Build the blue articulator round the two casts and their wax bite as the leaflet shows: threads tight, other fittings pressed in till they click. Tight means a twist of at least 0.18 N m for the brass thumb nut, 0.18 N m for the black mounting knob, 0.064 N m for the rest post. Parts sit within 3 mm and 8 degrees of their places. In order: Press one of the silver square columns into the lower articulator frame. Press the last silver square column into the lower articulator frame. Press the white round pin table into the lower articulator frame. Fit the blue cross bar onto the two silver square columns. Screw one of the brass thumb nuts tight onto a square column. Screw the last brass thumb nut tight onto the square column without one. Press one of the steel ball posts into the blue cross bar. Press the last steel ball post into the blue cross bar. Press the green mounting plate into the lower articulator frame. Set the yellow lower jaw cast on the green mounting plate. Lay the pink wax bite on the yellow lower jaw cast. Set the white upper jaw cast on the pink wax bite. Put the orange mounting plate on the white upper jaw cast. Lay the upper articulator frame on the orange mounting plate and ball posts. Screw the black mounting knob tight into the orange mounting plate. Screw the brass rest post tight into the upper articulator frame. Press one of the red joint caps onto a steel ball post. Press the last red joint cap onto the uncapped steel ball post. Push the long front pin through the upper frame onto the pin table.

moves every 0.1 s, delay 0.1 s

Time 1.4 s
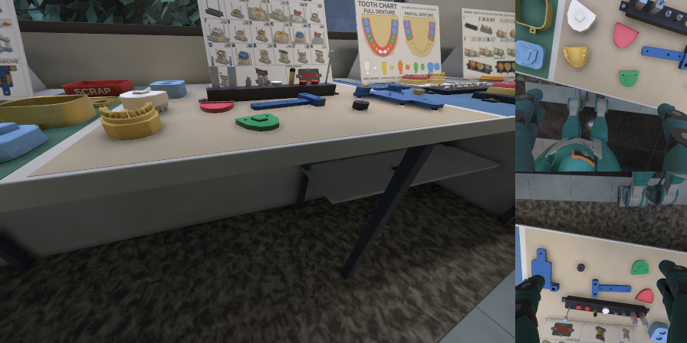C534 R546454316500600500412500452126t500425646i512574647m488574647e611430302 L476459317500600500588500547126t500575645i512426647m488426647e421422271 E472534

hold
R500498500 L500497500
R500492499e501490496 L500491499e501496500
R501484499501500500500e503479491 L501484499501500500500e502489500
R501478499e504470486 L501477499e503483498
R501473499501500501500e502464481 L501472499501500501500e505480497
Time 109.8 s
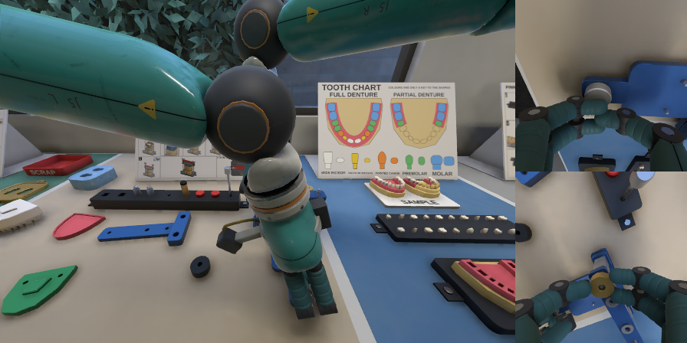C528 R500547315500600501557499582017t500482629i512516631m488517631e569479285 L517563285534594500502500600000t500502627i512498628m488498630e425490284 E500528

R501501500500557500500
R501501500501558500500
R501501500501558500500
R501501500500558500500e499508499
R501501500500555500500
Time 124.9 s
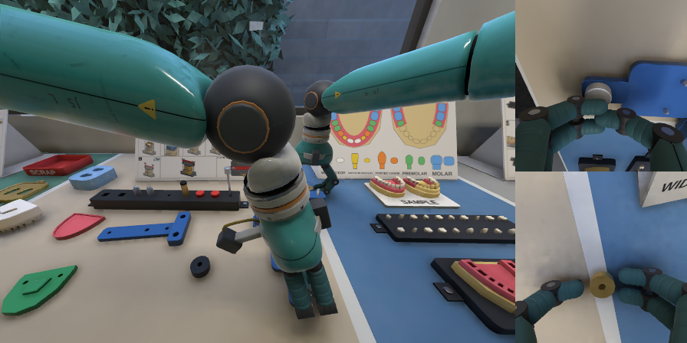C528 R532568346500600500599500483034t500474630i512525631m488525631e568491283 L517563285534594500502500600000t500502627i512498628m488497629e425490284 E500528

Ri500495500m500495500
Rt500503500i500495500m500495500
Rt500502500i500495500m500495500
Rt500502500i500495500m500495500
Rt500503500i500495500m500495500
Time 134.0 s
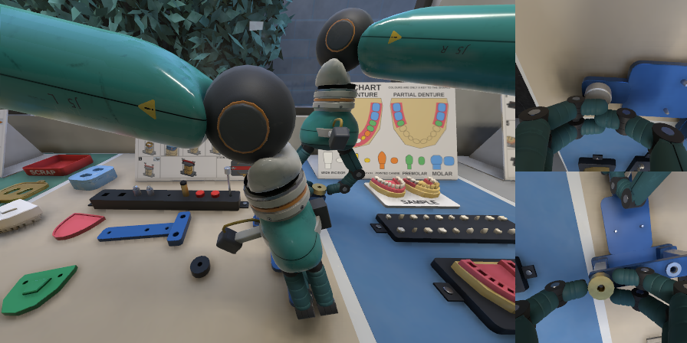C528 R527547316498599489401499515026t500477629i512521631m488519630e587497276 L517563285534594500502500600000t500502627i512498628m488497629e425490284 E500528

hold
hold
R500500500501493501500
R500499500503472502500
R500499500504453503500
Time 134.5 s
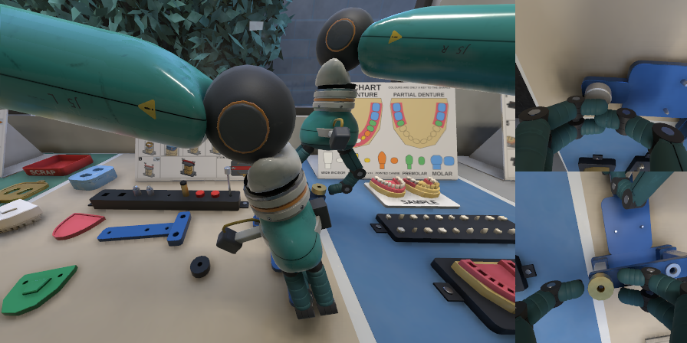C528 R527547315498599490400498506033t500474629i512524631m488525630e588496276 L517563285534594500502500600000t500502627i512498628m488497629e425490284 E500528

R500499500505444503500
R501500500505443502500
R500500500505444501500
R500500500504444500500
R500500500502443500500
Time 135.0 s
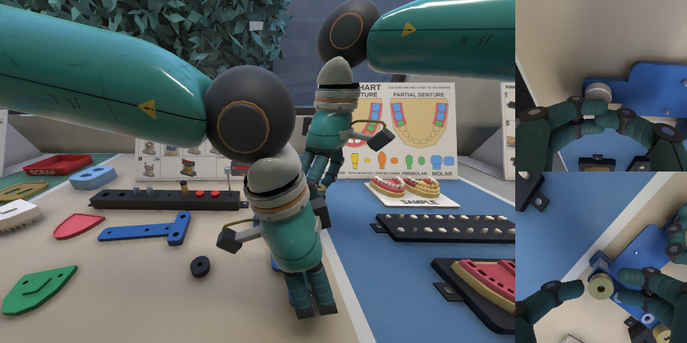C528 R527546315500600499444499417033t500474629i512524631m488525630e591492276 L517563285534594500502500600000t500502627i512498628m488497629e425490284 E500528

R500500501500442500500
R500500501500443500500
R500500500500444500500
R500500500500444500500
R500500500499443500500
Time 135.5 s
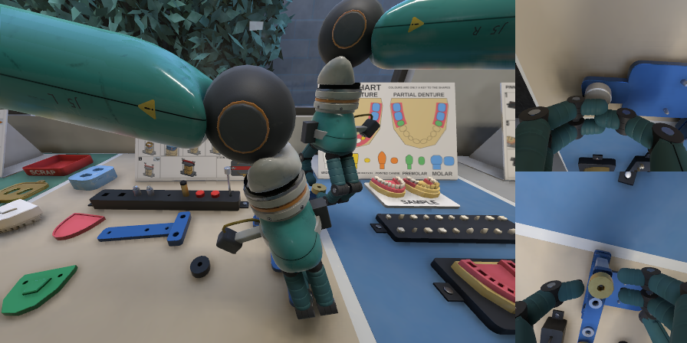C528 R527546315500600500545500411033t500474629i512524631m488525630e592488277 L517563285534594500502500600000t500502627i512498628m488497629e425490284 E500528

R500500500499443500500
R500500500500443500500
R500501500500443500500
R500501500500443500500
R500500500500443500500
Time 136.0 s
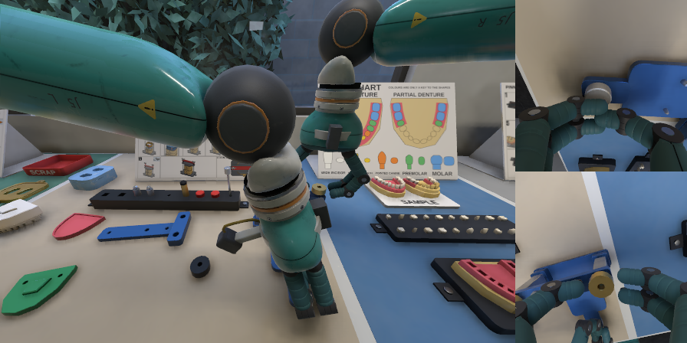C528 R527546315500600500600500506033t500474629i512524631m488525630e592484277 L517563285534594500502500600000t500502627i512498628m488497629e425490284 E500528

R500500500500443500500
R501500501499444500500
R501500501499443500500
R500500500500443500500
R500500500500443500500
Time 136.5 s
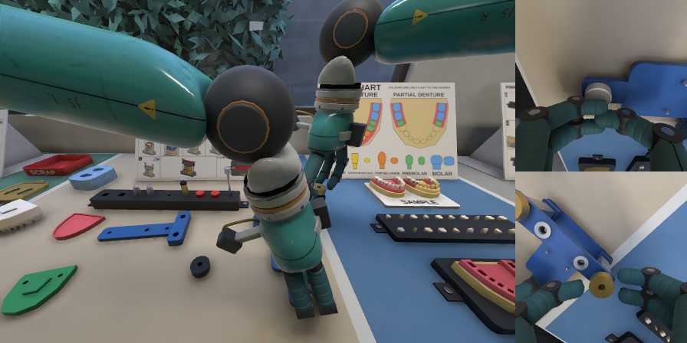C528 R527546315500600500552500585033t500474629i512524631m488525630e592482278 L517563285534594500502500600000t500502627i512498628m488497629e425490284 E500528

R500500500500443500500
R501501500500443500500t500507500i500495500m500495500
R501502500500443500500
R500502501500450500500i500495500
R500501501500472500500i500495500m500495500
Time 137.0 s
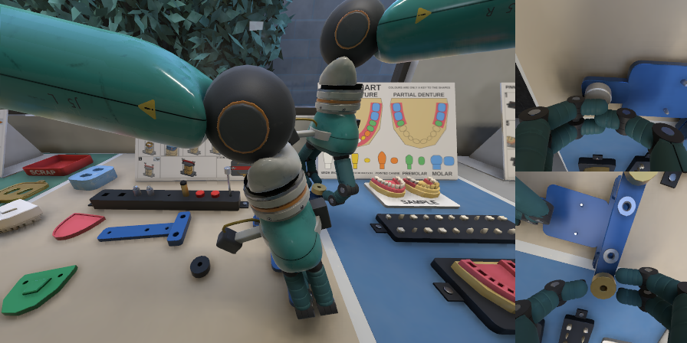C528 R527547315500600500451500587024t500480629i512520631m488521630e592480278 L517563285534594500502500600000t500502627i512498628m488497629e425490284 E500528

R500500501500491500500t500501500i500495500
Rt500499500i500495500m500495500
Ri500499499m500499500
Rt500505497i500496498m500497498
Rt500511494i500493496m500493496
